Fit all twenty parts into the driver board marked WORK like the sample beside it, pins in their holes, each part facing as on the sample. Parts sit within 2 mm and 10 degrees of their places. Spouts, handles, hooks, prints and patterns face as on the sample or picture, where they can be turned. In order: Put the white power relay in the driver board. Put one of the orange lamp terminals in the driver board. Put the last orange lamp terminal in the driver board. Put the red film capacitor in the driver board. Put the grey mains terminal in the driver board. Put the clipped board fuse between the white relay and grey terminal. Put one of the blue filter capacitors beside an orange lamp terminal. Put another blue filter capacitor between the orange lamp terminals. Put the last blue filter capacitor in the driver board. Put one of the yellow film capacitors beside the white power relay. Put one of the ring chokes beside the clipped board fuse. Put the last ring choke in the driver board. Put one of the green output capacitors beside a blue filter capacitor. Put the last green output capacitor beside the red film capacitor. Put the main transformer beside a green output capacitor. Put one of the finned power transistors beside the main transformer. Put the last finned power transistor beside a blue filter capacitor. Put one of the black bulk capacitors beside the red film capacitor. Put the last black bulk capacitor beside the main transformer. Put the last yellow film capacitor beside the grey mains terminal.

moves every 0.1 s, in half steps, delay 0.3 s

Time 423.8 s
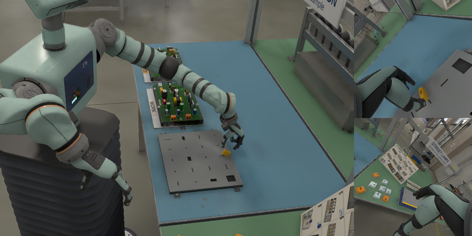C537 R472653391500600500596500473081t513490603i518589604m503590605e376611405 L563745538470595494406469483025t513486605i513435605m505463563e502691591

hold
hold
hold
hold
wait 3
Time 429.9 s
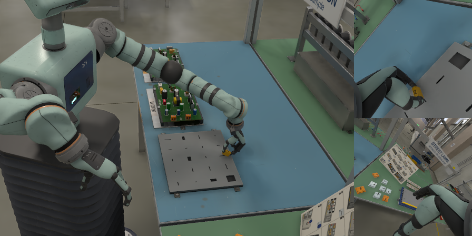C537 R472653391500600500596500473081t513490603i518589604m503590605e376611405 L563752538450586492415450485014t512480604i513446605m505462554e505690582

L505494504501500504500
hold
hold
L501494504499500498500
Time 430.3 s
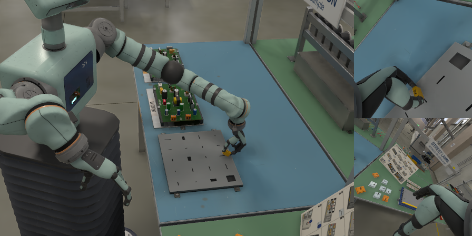C537 R472653391500600500596500473081t513490603i518589604m503590605e376611405 L563752538447585491417447486014t512480604i513446605m505462554e505689579

hold
hold
hold
hold
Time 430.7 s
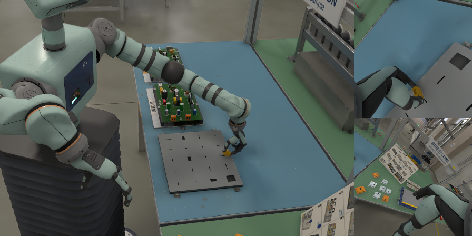C537 R472653391500600500596500473081t513490603i518589604m503590605e376611405 L563752538447584491417446486014t512480604i513446605m505462554e506689579

L502494503500500500500t504477493i503517494m500500499
Li503518494
L505494504
L505494504500500500500i503518493
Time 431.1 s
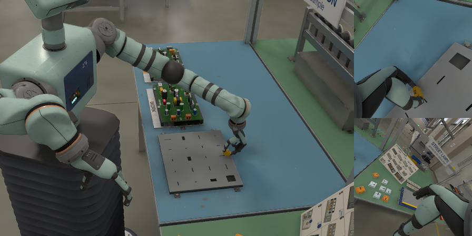C537 R472653391500600500596500473081t513490603i518589604m503590605e376611405 L563752538446584491417446486014t512480604i513446605m505462554e506689579

hold
L505496504
hold
hold
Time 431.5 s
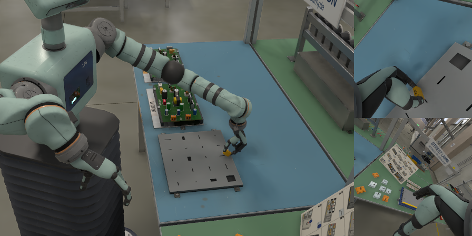C537 R472653391500600500596500473081t513490603i518589604m503590605e376611405 L564752538446584491418445486014t512480604i513446605m505462553e506689578

L504494502500498500500
hold
L505496504500500500500
hold
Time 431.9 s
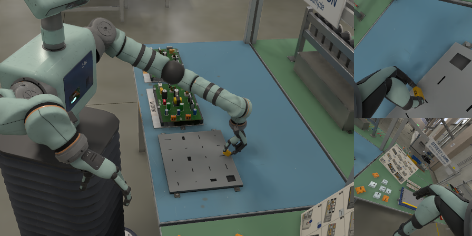C537 R472653391500600500596500473081t513490603i518589604m503590605e376611405 L564752538446584491418445486014t512481605i513447605m505462553e506688578

L502494503500500500500
hold
Lt505475492i503516494
hold
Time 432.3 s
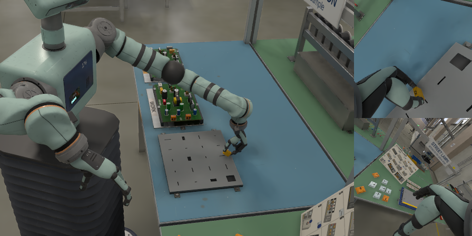C537 R471653391500600500596500473081t513490603i518589604m503590605e376611405 L564752538445583491418444486014t511481605i513447604m505462553e506688577

hold
L504496502498500501500
hold
hold
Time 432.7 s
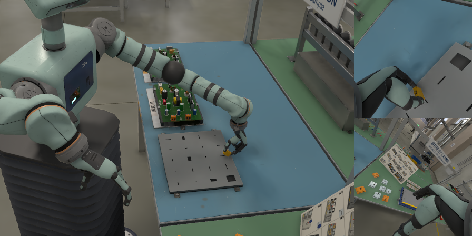C537 R472653391500600500596500473081t513490603i518589604m503590605e376611405 L564752538445583491418444486014t512481605i514447605m505462553e506688577

hold
L504496502500498500500
hold
L504496502500500500500
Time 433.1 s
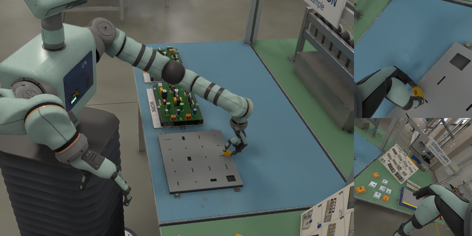C537 R471653391500600500596500473081t513490603i518589604m503590605e376611405 L564752538444582491419443487014t512481605i514447605m505462553e506688576

hold
hold
L504496502500500500500
hold
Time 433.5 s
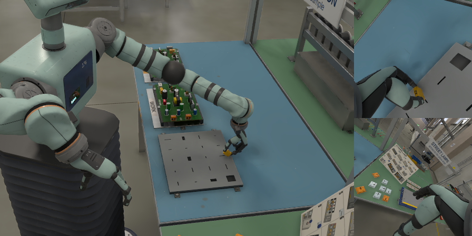C537 R471653391500600500596500473081t513490603i518589604m503590605e376611405 L564752538444582491419443486014t512481605i514447605m505462553e507687575

Lt506475492
hold
hold
L504496502498500501500
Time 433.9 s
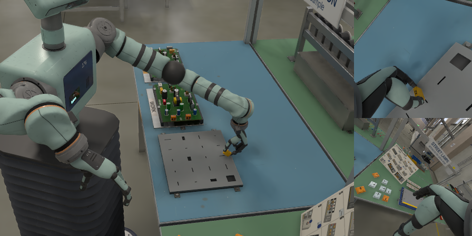C537 R471653391500600500596500473081t513490603i518589604m503590605e376611405 L564752538443582491419443486014t512481605i514447605m505462553e507687575

hold
hold
hold
hold
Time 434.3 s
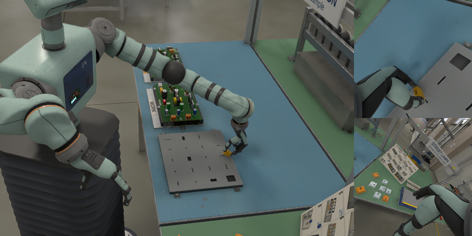C537 R472653391500600500596500473081t513490603i518589604m503590605e376611405 L564752538443581490420442487014t512481605i514447605m505462553e507687575

hold
hold
L498498504501500502500
hold
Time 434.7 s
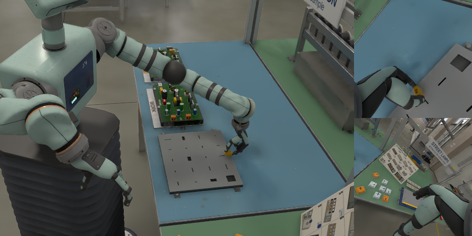C537 R472653391500600500596500473081t513490603i518589604m503590605e376611405 L565752538443581490420442487013t516480604i514446605m505462553e507687574

L498500501t500477493
hold
hold
L497500502498500501500
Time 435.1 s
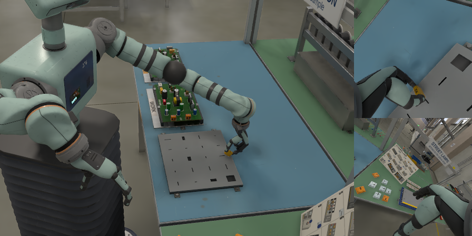C537 R472653391500600500596500473081t513490603i518589604m503590605e376611405 L565752538442581491420441486013t516479604i513446605m505462553e507686574

hold
hold
hold
Lt499477492i503518493
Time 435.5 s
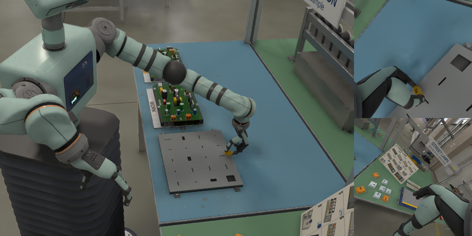C537 R472653391500600500596500473081t513490603i518589604m503590605e376611405 L565752538441580490421441487013t516479605i513446605m505462553e507686573

hold
L500500503501500502500
hold
L497500502500500500500
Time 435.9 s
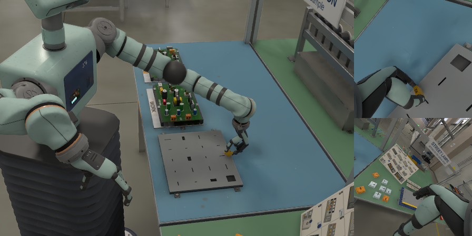C537 R472653391500600500596500473081t513490603i518589604m503590605e376611405 L565752538441580490421441487013t516479605i514446605m505462553e507686573

hold
hold
L497496502501500494500t502479494i501517494
L494490502502500489500t501482495i500515495
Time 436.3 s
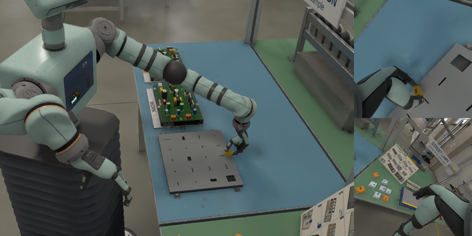C537 R472653391500600500596500473081t513490603i518589604m503590605e376611405 L565752538441580490421440486013t513479604i515445605m505462553e508685572

L491484502501500484500t502484496i500513496
L490480500502500483500t501490498i500508498
L493486500502500489500t501494499i501504499
Lt500494499i501504499m500500501
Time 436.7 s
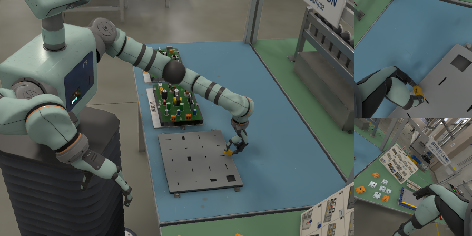C537 R472653391500600500596500473081t513490603i518589604m503590605e376611405 L565751538445583491418445486013t513479604i513445605m505462553e507687576

L498496501t500494499m500501502
hold
L500494503t500495499m500501502
L498480504
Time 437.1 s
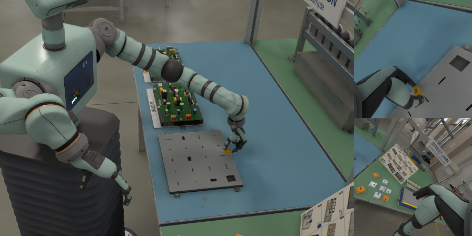C537 R472652391500600500596500473081t513490603i518589604m503590605e376611405 L564749538451587492414451485014t513479605i513443605m505462553e505689582

L496462505t500496499i501504499m500500502
L492444519i500504499
L484436539500500497500
L471448574501498492500
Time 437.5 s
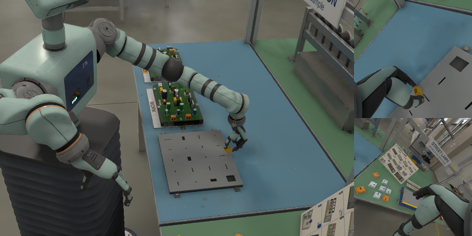C537 R472653391500600500596500473081t513490603i518589604m503590605e376611405 L564747538451587492414450485014t513479605i513443605m505463555e505689583

L458466604502498489500t500495499i501505499
L452482619502498486500t500494499i501506499
L450492623502498483500t499493499i501507499m500500499
L450496623501498482500
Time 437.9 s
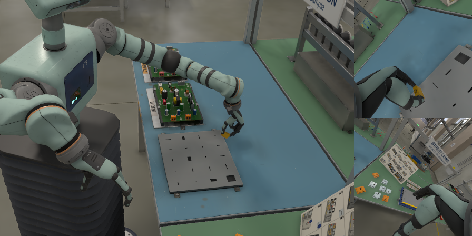C537 R472653391500600500596500473081t513490603i518589604m503590605e376611405 L561736547455589492413454484014t513480604i513443605m505463556e503687596

L451498622503498480500t500492498i501508498m500500498
L451498622504498482500m500499498e408472591
L450498620504498482500e404464582
L450498620504496482500e402450573
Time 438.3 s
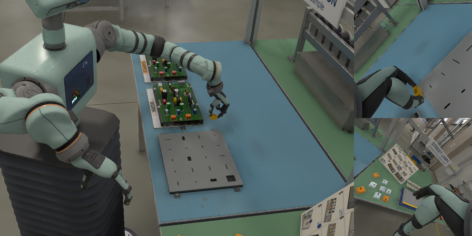C537 R472652391500600500596500473081t513490603i518589604m503590605e376611405 L551734573467594493407466483013t512479605i513444605m505463556e488685623

L450496620504496482500e404440562
L450496620504498482500
L451500617504498482500
L451500617504496482500e405458526
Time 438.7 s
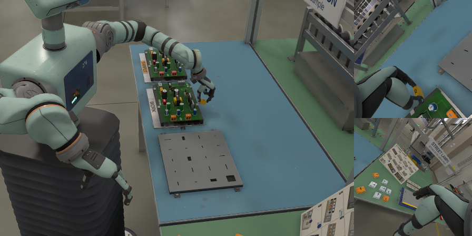C537 R472652391500600500596500473081t513490603i518589604m503590605e376611405 L540734603483598495404483480014t512479604i513444605m505462554e467676642

L449502618504496482500e400478517
L449508616505498484500
L455518606505498486500
L468534577
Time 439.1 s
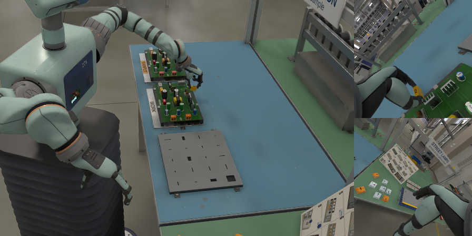C537 R472652391500600500596500473081t513490603i518589604m503590605e376611405 L530733629498600497403497478014t512479604i513444605m505462554e446664651

L480548547500498497500
L491542522
L498526504t501493499i501506499
L499512498t501494499i501505499
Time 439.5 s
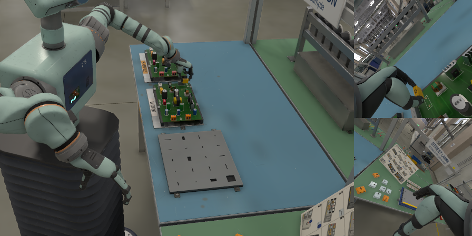C537 R471652392500600500596500473081t513490603i518589604m503590605e376611405 L522739648506600499403505477014t512479604i513444605m505462554e432663652

Lt500496499i500504499m500501501
Lm500501502
Lt500496499
Lm500500502
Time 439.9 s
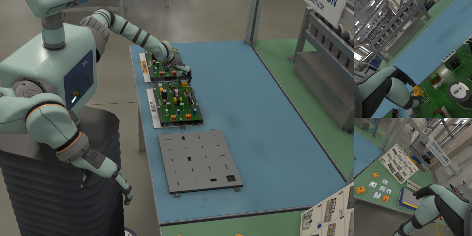C537 R472652392500600500596500473081t513490603i518589604m503590605e376611405 L521745650506600499403506477014t513479604i513444605m505462554e431668651

hold
hold
L500496497
hold
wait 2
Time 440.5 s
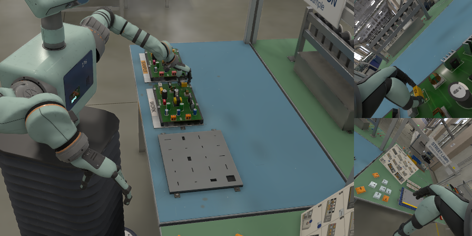C537 R472652391500600500596500473081t513490603i518589604m503590605e376611405 L521745650506600499403506477014t512480604i513444605m505463556e431668651

L499504498498494497500
L499510498496488495500
L500508497496490495500
L500504500
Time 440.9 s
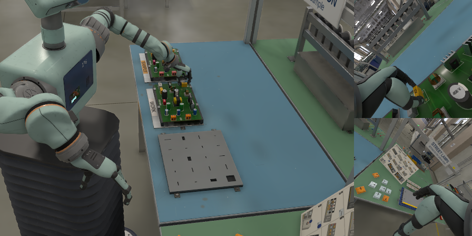C537 R472652391500600500596500473081t513490603i518589604m503590605e376611405 L521745650507600499403506476014t512480604i513444605m505463556e431668651

L501502502
hold
L500500500
L499502498
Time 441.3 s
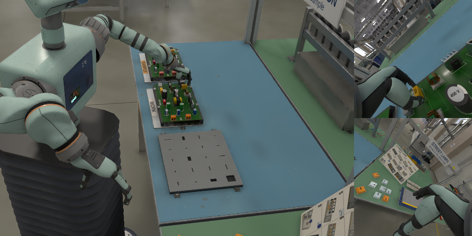C537 R472652391500600500596500473081t513490603i518589604m503590605e376611405 L522747650509600497405508470014t512480604i513444605m505463556e429674649

hold
hold
hold
L498498501
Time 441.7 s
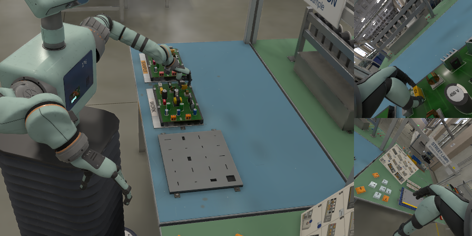C537 R472652391500600500596500473081t513490603i518589604m503590605e376611405 L522748650509600497405508471014t512480604i513444605m505463556e429674649

L498500501
L500502500
hold
hold
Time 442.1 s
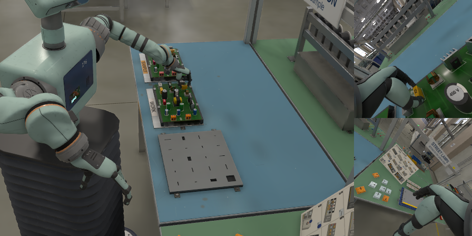C537 R472652391500600500596500473081t513490603i518589604m503590605e376611405 L522748650509600497405508471014t512480604i513444605m505463556e429674649

Lt500496500i501503500
Lt500499500i500501500
Lt500501500i500499500
Lt500502500
Lt500502500i500498500
Lt500503500i500498500
Lt500504500i500496500
Lt500503500i500495500m500500503
